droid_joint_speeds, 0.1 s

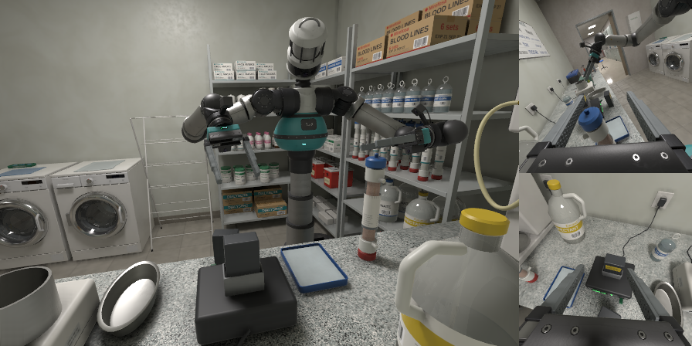R joints 10 70 2 114 -112 62 14, 475 -338 291, 72 17 -67, 19 -98 -5, 80. L joints 44 41 -36 85 134 -78 90, 414 49 325, -16 -98 -12, -94 19 -28, 80. Torso joints 412. Camera 1001 -392 435, -95 19 -26, 20 98 -3

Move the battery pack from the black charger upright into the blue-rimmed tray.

[1.03, -0.56, -0.93, -0.65, -0.53, 0.57, 0.06, 0.00, -0.02, 0.00, 0.00, 0.00, 0.00, 0.00, -0.03, 0.00, 0.012]
